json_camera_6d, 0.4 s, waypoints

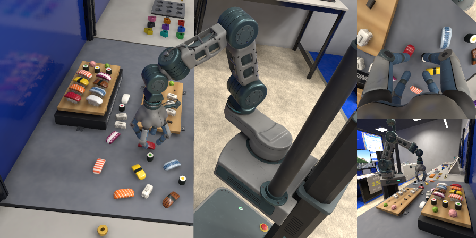R -106 68 1063, -13 73 67, -31 61 -73, 52, tips 0 -35 158, 36 0 158, 0 35 157, -36 0 158. Base. Camera 1660, 13 -73 -67
{"arm": {"position": [-0.106, 0.068, 1.063], "rotation": [0.943, 0.300, -0.147, -0.308, 0.614, -0.727], "gripper": 0.052, "thumb": [0.000, -0.035, 0.158], "index": [0.036, 0.000, 0.158], "middle": [0.000, 0.035, 0.157], "ring": [-0.036, 0.000, 0.158]}, "base": [0.000, 0.000, 0.000]}

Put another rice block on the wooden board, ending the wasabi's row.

{"arm": {"position": [-0.101, 0.125, 1.003], "rotation": [0.717, 0.538, -0.444, -0.685, 0.422, -0.594], "gripper": 0.052, "thumb": [0.000, -0.036, 0.158], "index": [0.035, 0.000, 0.157], "middle": [0.000, 0.035, 0.158], "ring": [-0.036, 0.000, 0.158]}, "base": [0.000, 0.000, 0.000]}
